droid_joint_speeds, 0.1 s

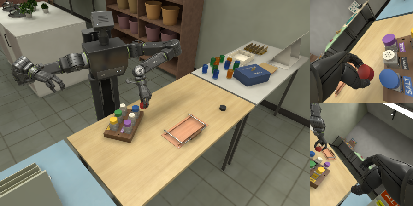R joints 139 104 -101 116 122 -65 -21, 400 -364 353, 38 32 -87, 67 55 50, 55, tips 12 6 104, 20 73 105, 5 73 105, -8 34 55, -18 33 50. L joints 110 37 -111 127 59 -73 95, 468 76 143, 1 0 -100, -100 4 -1, 37, tips 13 -15 104, 20 -66 105, 5 -65 105, -9 -36 47, -18 -35 43. Torso joints 655. Base. Camera 1409 -392 970, -68 40 -61, 49 87 2

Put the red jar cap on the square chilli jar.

[0.00, 0.00, 0.00, 0.00, 0.00, 0.00, 0.00, 0.33, 0.000, 0.000, 0.000, 0.000, 0.000, 0.000, 0.000, 0.000, 0.000, 0.000, 0.000, 0.000, 0.000, 0.000, 0.000, 0.66, -0.88, -0.17, 0.14, 0.55, 0.04, 0.97, 0.73, 0.000, 0.000, 0.000, 0.000, 0.000, 0.000, 0.000, 0.000, 0.000, 0.000, 0.000, 0.000, 0.000, 0.000, 0.000, -0.002, 0.000, 0.000, 0.00]
